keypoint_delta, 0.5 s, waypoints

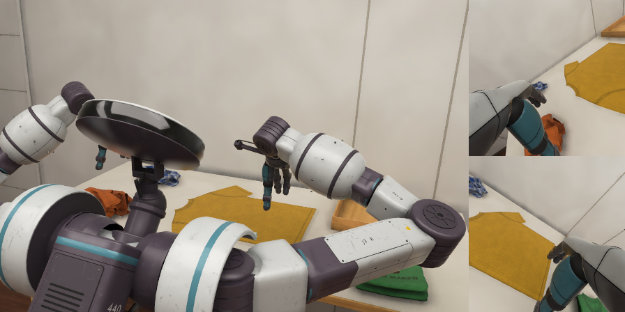R 136 504 1213, 0 100 0, 40 0 92, 119, tips 21 -12 152, 30 128 154, 6 129 154. L -400 447 1372, 0 100 0, -40 0 -92, 119, tips 22 12 152, 30 -128 154, 6 -129 154. Base. Camera 1487, 1 30 96, 100 -3 0

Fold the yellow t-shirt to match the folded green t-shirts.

R515508504516499533484499468t500520501i500480501m500480500 L556512475516499533484499468t500480501i500520501m500521500 B500500500
